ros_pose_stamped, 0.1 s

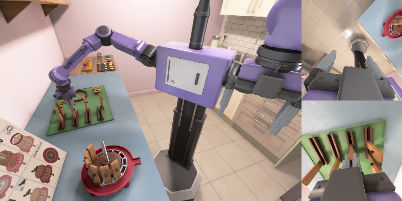R 449 -561 964, 0 -1 -100, 86 -52 1, 10. L 389 260 1267, 0 0 -100, 0 -100 0, 94. Base. Camera 710 216 1468, -68 -48 -56, -59 81 2
right_pose: {position: {x: 0.4490, y: -0.5615, z: 0.9641}, orientation: {x: 0.871, y: 0.491, z: 0.000, w: 0.003}}
right_gripper: {position: 0.0104}
left_pose: {position: {x: 0.3887, y: 0.2596, z: 1.2669}, orientation: {x: -1.000, y: -0.001, z: 0.000, w: 0.000}}
left_gripper: {position: 0.0940}
base: {forward: 0.0000, left: 0.0000, turn_left: 0.000}

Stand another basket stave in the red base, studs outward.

right_pose: {position: {x: 0.4491, y: -0.5615, z: 0.9710}, orientation: {x: 0.871, y: 0.491, z: 0.001, w: 0.004}}
right_gripper: {position: 0.0002}
base: {forward: 0.0002, left: 0.0000, turn_left: 0.000}
